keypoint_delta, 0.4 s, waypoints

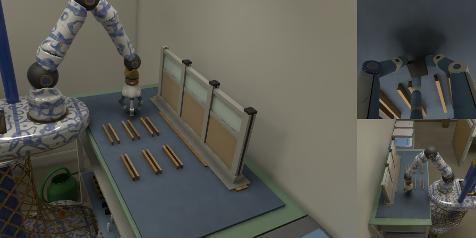R -154 779 1328, 0 100 0, 93 0 -36, 33, tips 0 -25 146, 21 12 146, -21 12 146. Base. Camera 818, 5 51 86, 100 -9 0

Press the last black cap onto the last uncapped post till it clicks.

R500467499514499495487499506t500511496i488492494m513492494 B500500500
